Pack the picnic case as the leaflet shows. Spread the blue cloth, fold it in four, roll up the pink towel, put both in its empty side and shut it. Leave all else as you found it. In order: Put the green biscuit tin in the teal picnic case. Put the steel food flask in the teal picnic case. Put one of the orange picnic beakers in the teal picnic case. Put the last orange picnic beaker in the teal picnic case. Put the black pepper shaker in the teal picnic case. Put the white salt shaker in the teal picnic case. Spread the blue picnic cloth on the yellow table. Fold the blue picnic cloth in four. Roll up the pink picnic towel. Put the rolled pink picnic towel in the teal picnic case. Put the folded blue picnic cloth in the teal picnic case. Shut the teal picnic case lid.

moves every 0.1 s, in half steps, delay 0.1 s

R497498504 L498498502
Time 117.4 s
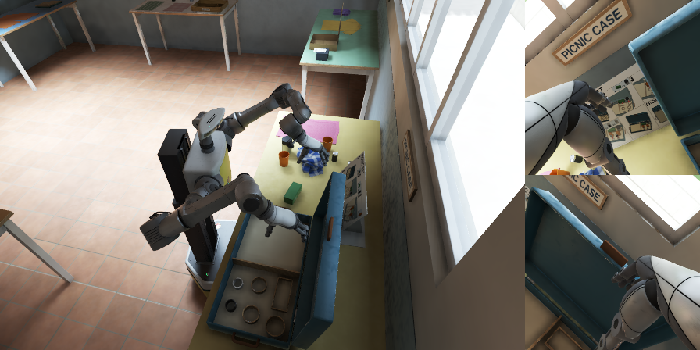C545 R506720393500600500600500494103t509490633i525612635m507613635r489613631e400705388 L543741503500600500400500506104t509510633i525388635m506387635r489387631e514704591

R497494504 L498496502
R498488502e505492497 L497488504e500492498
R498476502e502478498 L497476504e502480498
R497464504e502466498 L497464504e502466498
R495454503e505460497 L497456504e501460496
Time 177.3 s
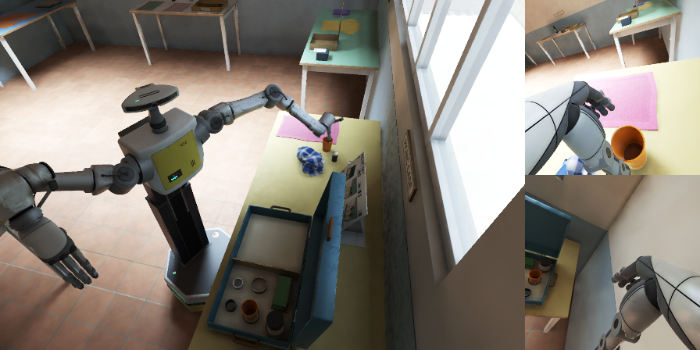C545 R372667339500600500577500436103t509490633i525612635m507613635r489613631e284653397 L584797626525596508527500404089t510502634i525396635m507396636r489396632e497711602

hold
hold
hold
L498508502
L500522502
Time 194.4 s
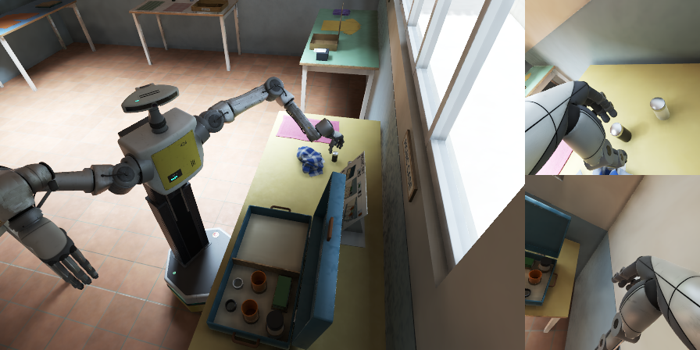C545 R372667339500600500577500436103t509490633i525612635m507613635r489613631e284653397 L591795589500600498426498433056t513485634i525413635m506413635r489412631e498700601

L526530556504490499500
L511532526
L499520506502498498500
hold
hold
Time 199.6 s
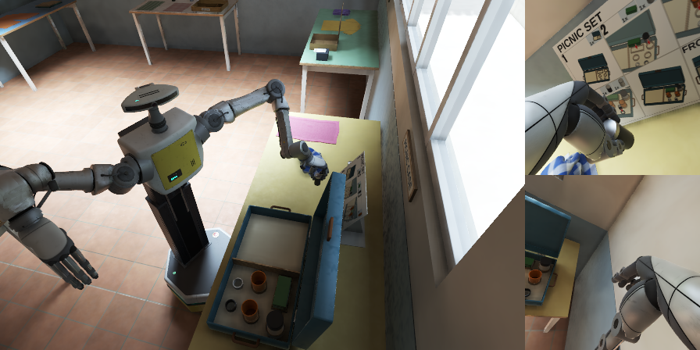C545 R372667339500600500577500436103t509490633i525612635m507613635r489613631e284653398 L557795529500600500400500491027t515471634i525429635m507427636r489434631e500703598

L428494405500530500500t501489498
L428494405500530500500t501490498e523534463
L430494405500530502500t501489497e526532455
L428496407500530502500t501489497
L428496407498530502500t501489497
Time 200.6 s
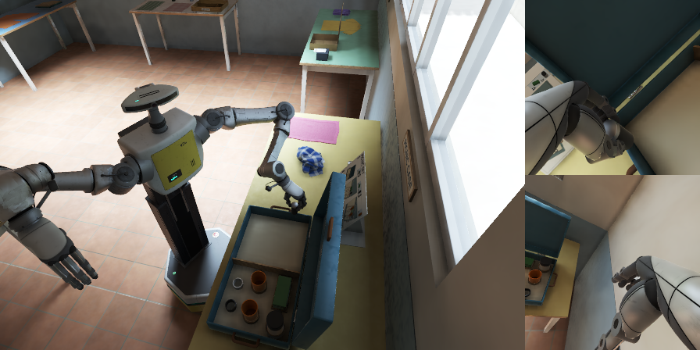C545 R372667339500600500577500436103t509490633i525612635m507613635r489613631e284653398 L520793477501600501411500545027t515471634i525429636m507427636r489434631e512723574

L428498409498530502500t501489497e514536417
L426500411498530500500t501488497e508538412
L426500411498530500500t501488497e507530410
L424500411500530500500t501487497i499507498m500506498
L424500411500528502500t501487497
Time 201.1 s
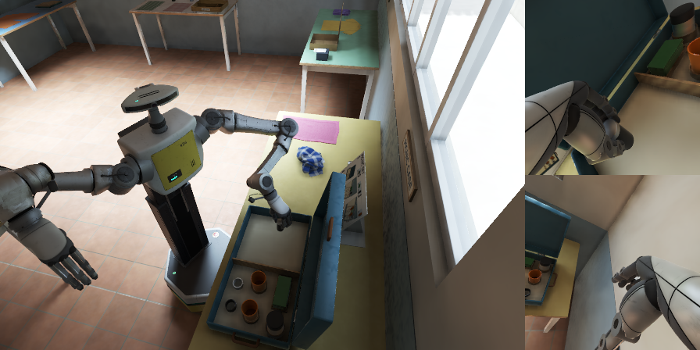C545 R372667339500600500577500436103t509490633i525612635m507613635r489613631e284653398 L503794455500600500424500565027t515471634i525429636m507427636r489434631e515733552

L423502413500528502500t501485497i499508498e493524404
L423502415498528500500t501485497e491518406
L421500414498530500500t501485497e487512405
L421500416498530502500t501486496e481512406
L423500417498528502500t501486496e477506406
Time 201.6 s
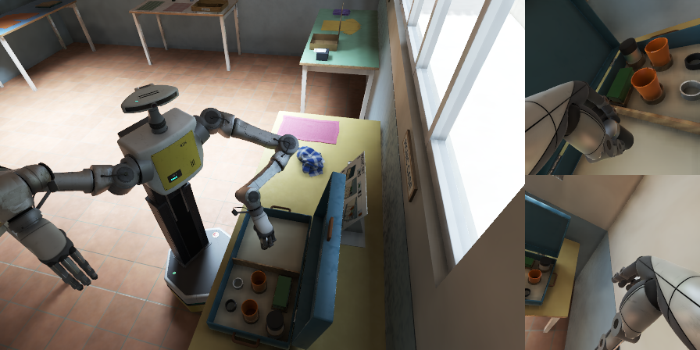C545 R372667339500600500577500436103t509490633i525612635m507613635r489613631e284653398 L481795429500600501446500584027t515471634i525429636m507427636r489434631e513738527

L423502415498528502500t501486496
L428502409498528500500t501486497
L432504408498528500500t501486497
L437506404498526500500t501486497e460494408
L443506401498526502500t501485496e456488409
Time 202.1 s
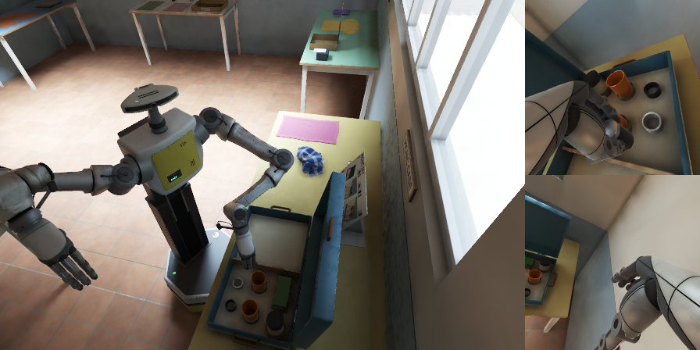C545 R372667339500600500577500436103t509490633i525612635m507613635r489613631e284653398 L462796405500600501469499595027t515471634i525429636m507427636r489434631e506739502

L450510398498526502500t501485496e450488410
L454514399498526502500t501486496
L459524405498524500500t501486496
L467530417498522500500t501486496
L479534447496516499500t501486497
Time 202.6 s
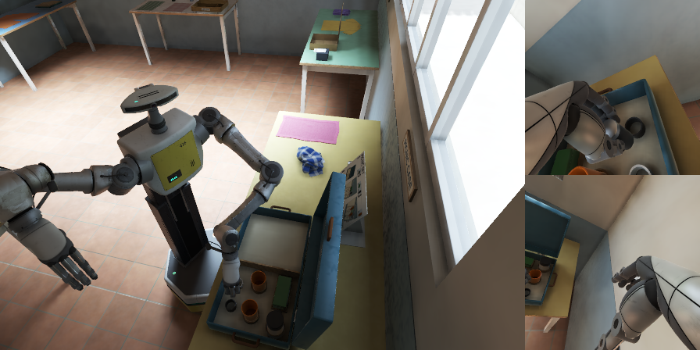C545 R372667339500600500577500436103t509490633i525612635m507613635r489613631e284653398 L449800379500600501491499600027t515471634i525429636m507427636r489434631e493737480

L493530477t501486497
L500518498t501486497
L504506503498500502500t501488497i499507498
Lt501490497i499506498m500505498
Lt501490497
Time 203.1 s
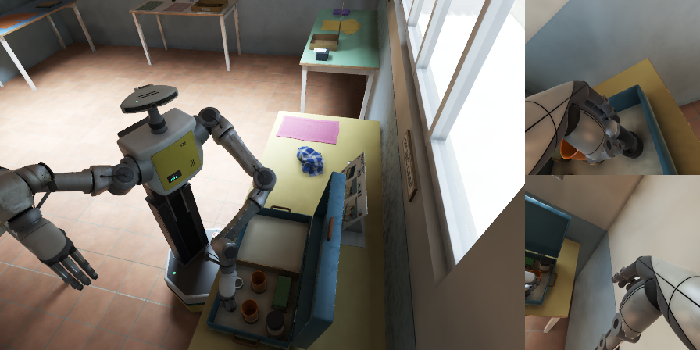C545 R372667339500600500577500436103t509490633i525612635m507613635r489613631e284653398 L446807371500600500499500600027t515471634i525429636m507427636r489434631e486739475

Lt501489498
Lt501489498
L501496506
L503496508
hold
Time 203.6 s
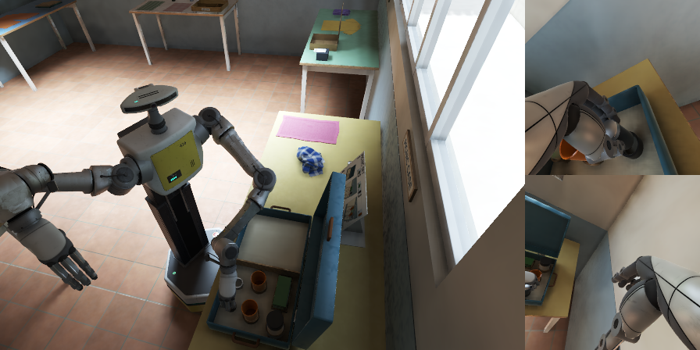C545 R372667339500600500577500436103t509490633i525612635m507613635r489613631e284653398 L446807371500600500499500600027t515472634i525429635m507427635r489434631e486739475

hold
hold
hold
L498502502
L497506504
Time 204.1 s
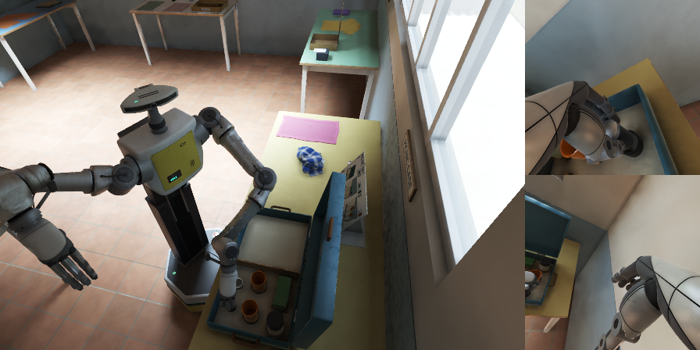C545 R372667339500600500577500436103t509490633i525612635m507613635r489613631e284653398 L446807371500600500499500600027t515472634i525429635m507427635r489434631e487739475

L499508504
L501508504
L500510502
L500510502
L500510502
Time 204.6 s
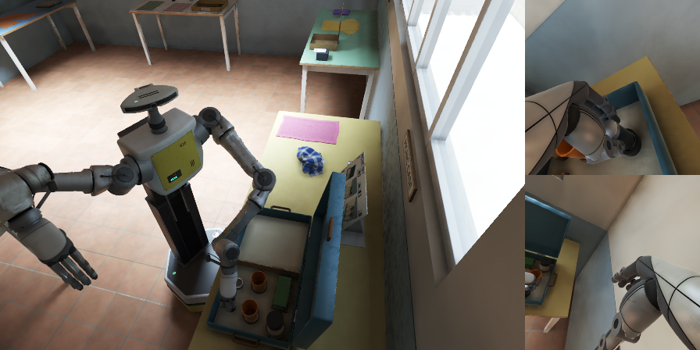C545 R372667339500600500577500436103t509490633i525612635m507613635r489613631e284653398 L446810371500600500499500600027t515472634i525429635m507427635r489434631e486741475

L499508504
L497508504e495500495
L499510504
L500510502
L500510502
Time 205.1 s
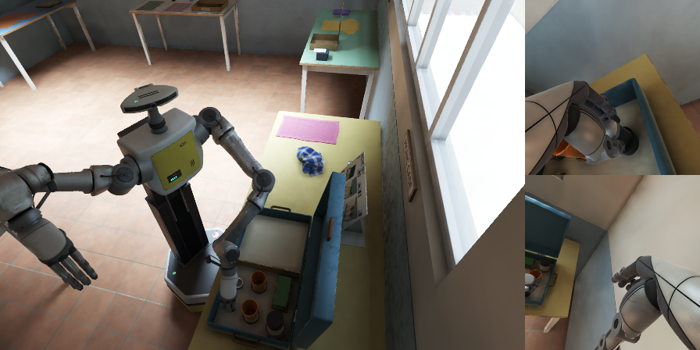C545 R372667339500600500577500436103t509490633i525612635m507613635r489613631e284653398 L446813372500600500499500600027t515472634i525429635m507427635r489434631e485742475

L499508504
L499508504
hold
L500500502
hold
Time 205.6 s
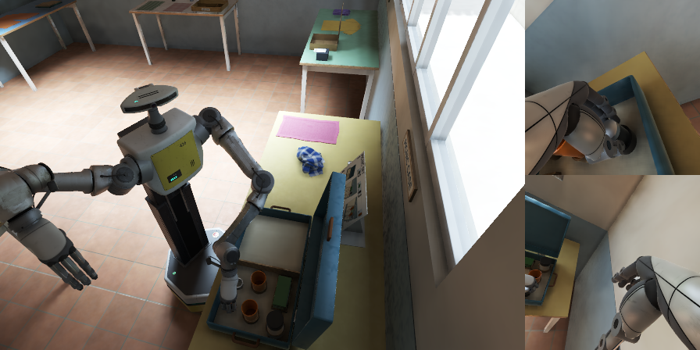C545 R372667339500600500577500436103t509490633i525612635m507613635r489613631e284653398 L446815371500600500499500600027t515472634i525429635m507427635r489434631e484744475

hold
Lt501492498i500504499m500503499
Lt500497500i500501500m500501500
Lt500501500i500499500m500499500
L499500504r500499500
Lt500501500i500499500m500499500r500498500
Li500499500m500499500r500498500
Lt500503500i500497500m500497500r500496500
Lt499506500i500493500m500494500r500492500
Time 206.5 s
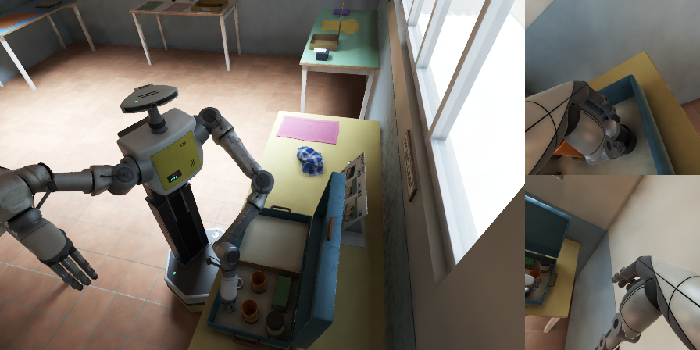C545 R372667339500600500577500436103t509490633i525612635m507613635r489613631e284653398 L446815371500600500499500600031t515474635i525427635m507425635r489432631e484744475

Lt499507500i500492500m500493500r500488500
Li500494500m500496500r500489500
hold
hold
hold
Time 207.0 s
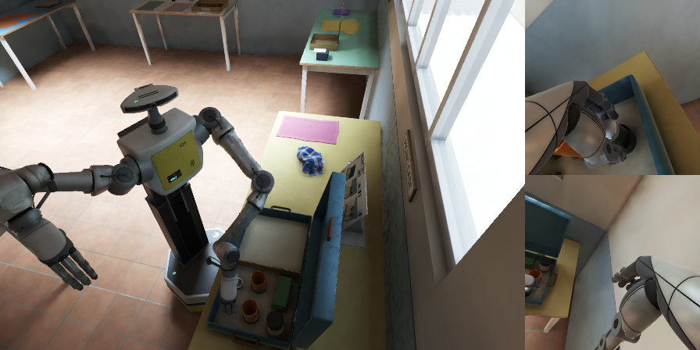C545 R372667339500600500577500436103t509490633i525612635m507613635r489613631e284653398 L446815372500600500499500600046t513481635i525419635m507418635r489419631e484744475

hold
L500494502
L500480502
L500460502i500499500m500499500
L499440504t499503500i500496500m500496500r500496500
L503426508500498500500t499504500i500495500m500495500r500495500e523454495
L524428530500492500500m500497500
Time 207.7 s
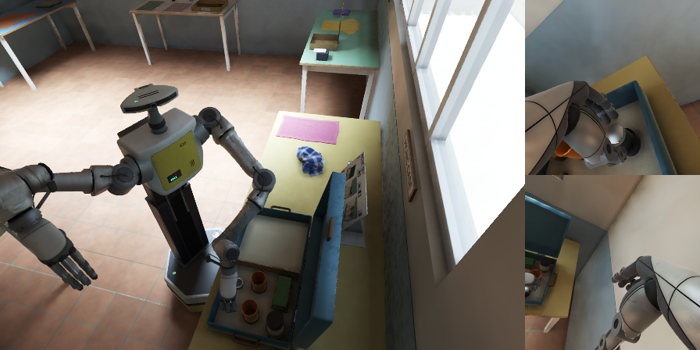C545 R372667339500600500577500436103t509490633i525612635m507613635r489613631e284653398 L446808371500600500499500600049t513482635i525417635m507417636r488416631e486741475

L547438555498484502500r500499500
L566458576497480504500
L575474587497478504500e561498581
L578486592500478502500e557500587
L576490593500478502500e550504590
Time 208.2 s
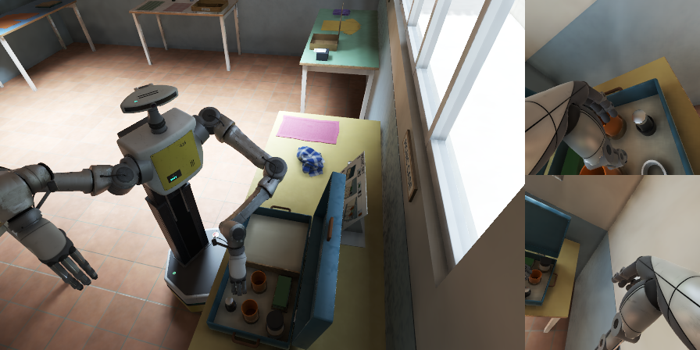C545 R372667339500600500577500436103t509490633i525612635m507613635r489613631e284652398 L458795385499600497485502599055t513485635i525413635m507413636r488413631e500735489

L574494593498478502500e545504595
L574492593498476502500
L574492593497476504500
L574492595499476504500
L574490595500476502500e527488599
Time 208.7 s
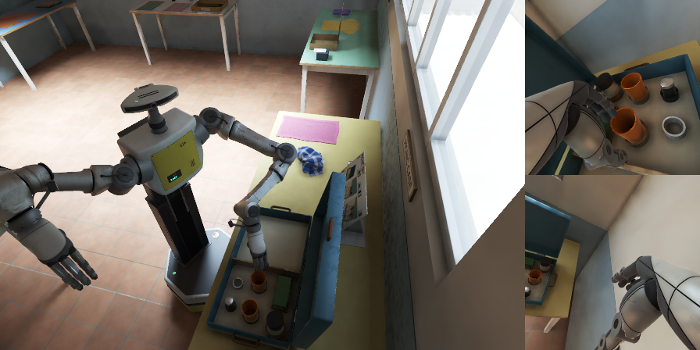C545 R372667339500600500577500436103t509490633i525612635m507613635r489613631e284653398 L477792408497600494466505594055t513485635i525413635m507413636r488413631e511736514

L574488593498476502500e521484598
L572488593498476502500e516480599
L572488595498476502500
L569488597498476502500
L569488597498476502500
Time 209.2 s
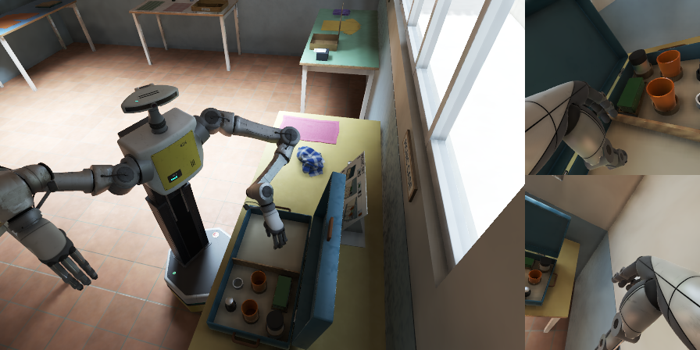C545 R372667339500600500577500436103t509490633i525612635m507613635r489613631e284653398 L495789432497600491446506584055t513485635i525413635m507413636r488413631e516733541

L570488595498476502500e495466592
L568486594498476502500
L567486596498474502500
L567488596500474502500
L565488596500474502500e481452580
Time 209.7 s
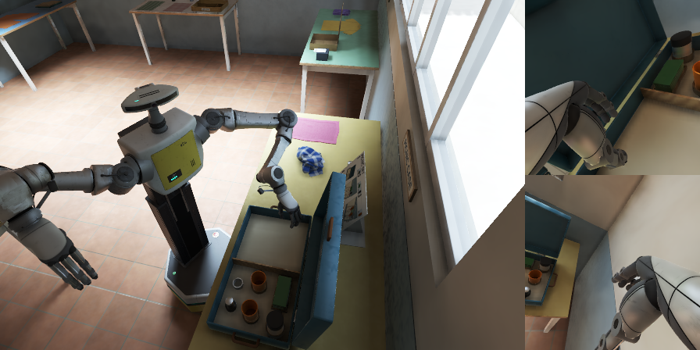C545 R372667339500600500577500436103t509490633i525612635m507613635r489613631e284653398 L513786456497599488429507570055t513485635i525413635m507413636r488413631e514725567

L565486596498474502500e477448578
L566486594498474502500e474450573
L568486594498474502500e473446563
L568486594498474502500
L568486592498474502500
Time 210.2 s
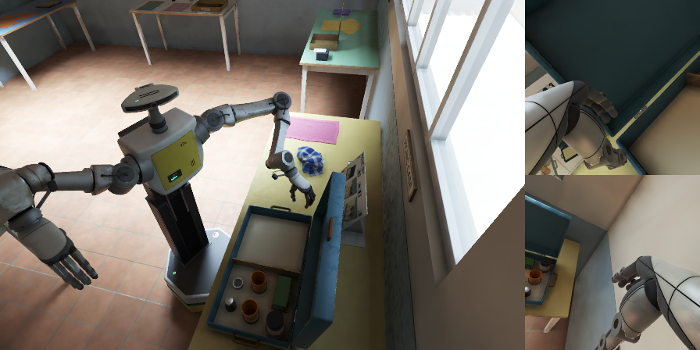C545 R372667339500600500577500436103t509490633i525612635m507613635r489613631e284653398 L529783478498599486416506554056t513485635i525413635m507413636r488413631e507712588

L570488593500474502500
L570488593500474502500
L570488591498474502500
L572488591498474502500
L572488593498474502500
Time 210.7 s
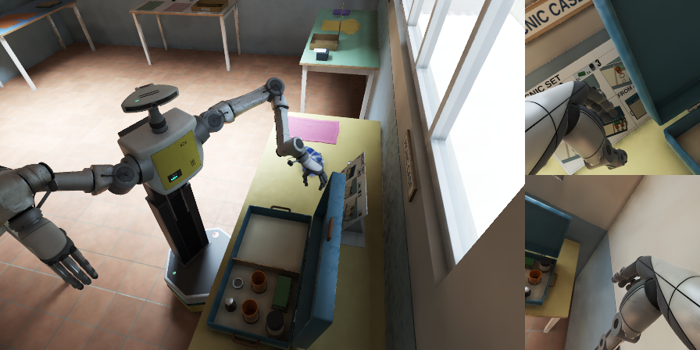C545 R372667339500600500577500436103t509490633i525612635m507613635r489613631e284653397 L549780504500599483405505531055t513485635i525413635m507413636r488413631e499699600

L570486593498472500500
L568488594498472500500
L568488594498472502500
L566488594498474502500
L566490594498474500500
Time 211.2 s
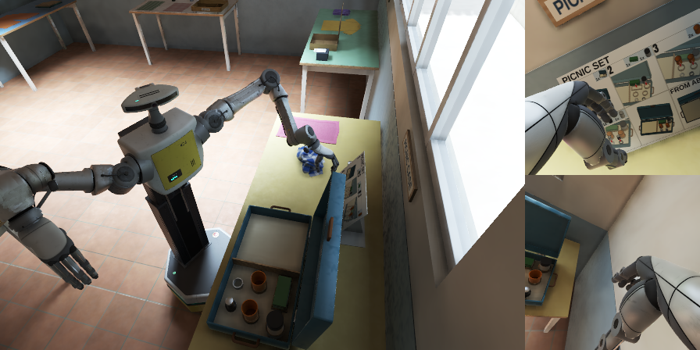C545 R372667339500600500577500436103t509490633i525612635m507613635r489613631e284653397 L567777528502598481400503507056t513485635i525413635m507413636r488413631e493690605

L566496592498472500500
L566502592498472500500
L568510590498472500500e509510493
L568518588498472500500
L569528584498474500500
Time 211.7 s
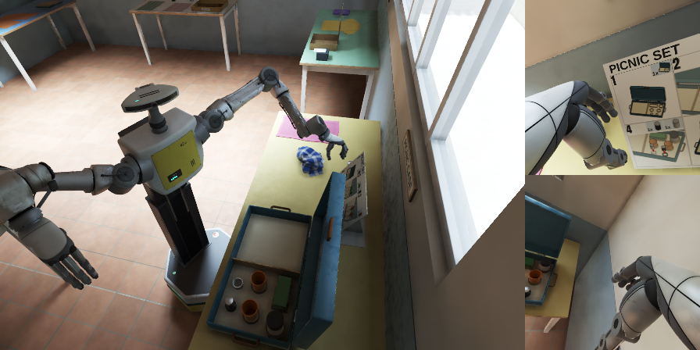C545 R372667339500600500577500436103t509490633i525612635m507613635r489613631e284653397 L583777549505598479401502485056t513485635i525413635m507413636r488413631e492688605

L570540580498474500500
L568548576498474500500
L567556572498474500500
L564564565498474500500
L557568554498476500500
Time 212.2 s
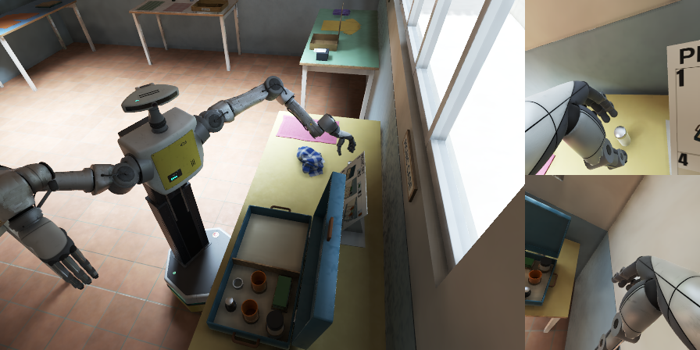C545 R372667339500600500577500436103t509490633i525612635m507613635r489613631e284653397 L603788572509597477408500461056t513485635i525413635m507413636r488413631e498701601

L540560532500482498500
L521544511500490498500
L506524499
L498506498
hold
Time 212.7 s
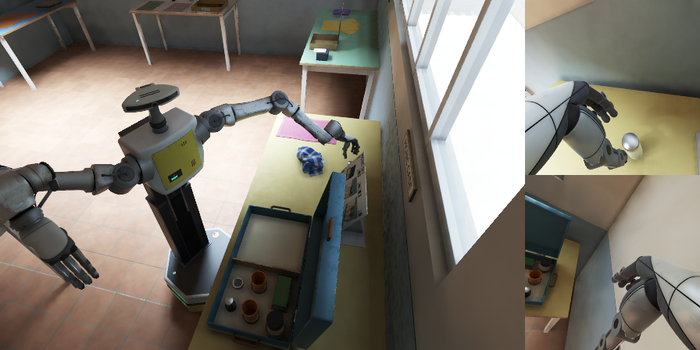C545 R372667339500600500577500436103t509490633i525612635m507613635r489613631e284653398 L613801580512597477414499449056t513485635i525413635m507413636r488413631e504715592

hold
hold
hold
L498498498
L496496497
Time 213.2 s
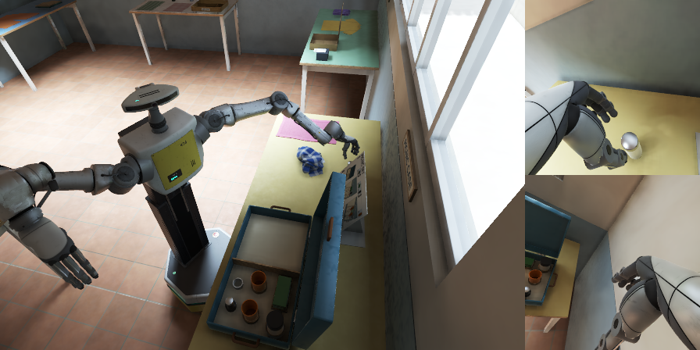C545 R372667339500600500577500436103t509490633i525612635m507613635r489613631e284653398 L613801580512597478414499449056t513485635i525413635m507413636r488413631e503716592

L496496497
hold
hold
hold
L498510498e505508491
L499522494500500498500e506516487
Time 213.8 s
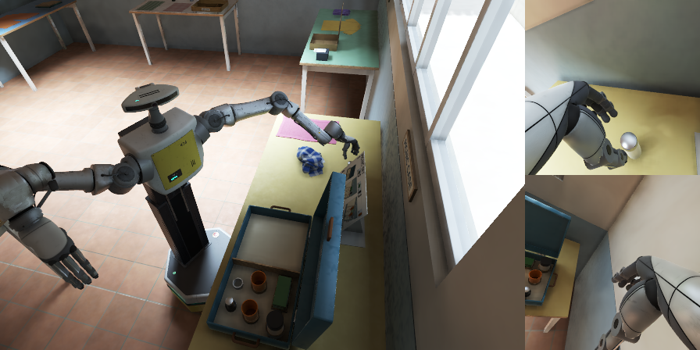C545 R372667339500600500577500436103t509490633i525612635m507613635r489613631e284653398 L612801580513597478414499449056t513485635i525413635m507413636r488413631e503716592

L501538492
L503546490t500497500i500502500m500502500r500502500
L504548488t501494500i500505500m500505500r500505500
L503544490i500505500m500505500r500505500
L501534492t500499500i500501500m500501500r500504500
